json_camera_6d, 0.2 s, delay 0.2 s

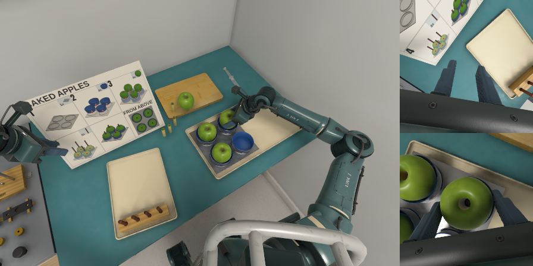R 129 -65 850, -46 27 84, 40 -79 47, 78. L -417 45 573, 19 20 96, 83 49 -27, 32. Base. Camera 774, 2 -51 -86
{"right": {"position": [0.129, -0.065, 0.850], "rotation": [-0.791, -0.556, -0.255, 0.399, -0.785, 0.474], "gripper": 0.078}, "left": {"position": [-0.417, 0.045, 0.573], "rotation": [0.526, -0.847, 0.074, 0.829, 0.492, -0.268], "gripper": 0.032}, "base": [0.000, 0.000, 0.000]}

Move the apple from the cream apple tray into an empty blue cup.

{"right": {"position": [0.129, -0.056, 0.865], "rotation": [-0.791, -0.556, -0.256, 0.398, -0.785, 0.474], "gripper": 0.072}, "left": {"position": [-0.417, 0.045, 0.573], "rotation": [0.527, -0.847, 0.074, 0.829, 0.492, -0.267], "gripper": 0.032}, "base": [0.000, 0.000, 0.000]}
